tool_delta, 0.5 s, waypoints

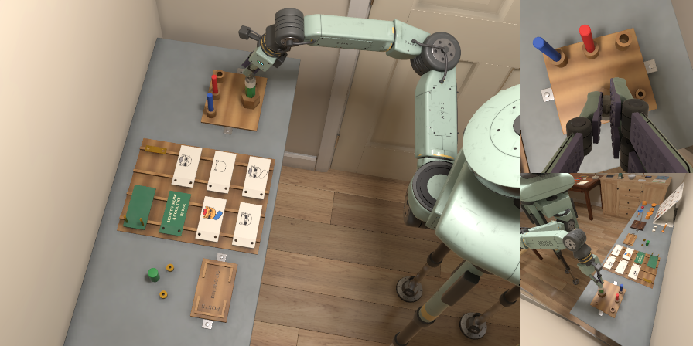R -4 1412 1002, -37 91 18, 43 0 90, 7. Base. Camera 1579, 1 90 44, 100 -2 0

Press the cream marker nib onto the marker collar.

R497500506500500500493 B500500500
